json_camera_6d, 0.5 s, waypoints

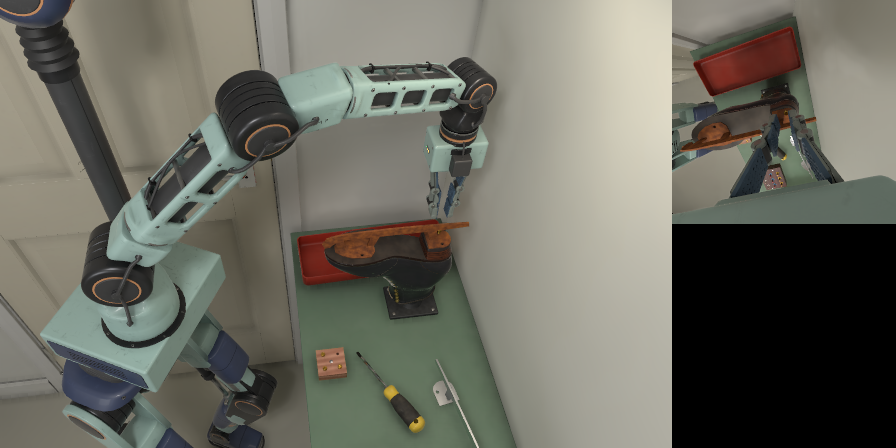R 207 -34 1086, -1 66 75, 99 -9 9, 18. Base. Camera 1891, 0 -65 -76
{"arm": {"position": [0.207, -0.034, 1.086], "rotation": [-0.127, -0.746, 0.653, 0.992, -0.092, 0.088], "gripper": 0.018}, "base": [0.000, 0.000, 0.000]}

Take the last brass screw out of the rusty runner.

{"arm": {"position": [0.209, -0.005, 1.117], "rotation": [-0.128, -0.749, 0.650, 0.992, -0.098, 0.082], "gripper": 0.018}, "base": [0.000, 0.000, 0.000]}
